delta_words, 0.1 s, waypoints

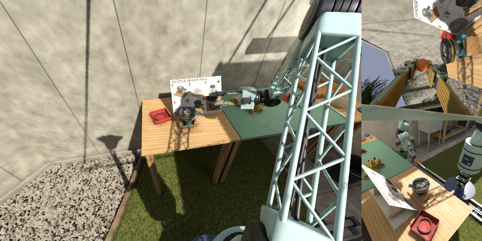R 203 502 766, -98 11 15, 7 96 -26, 32. Base. Camera 778, 0 67 74, 100 0 0

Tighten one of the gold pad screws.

R left 22 up 21 away 7 tipaway 12 ccw 10 tipright 5 close 31 B500500500
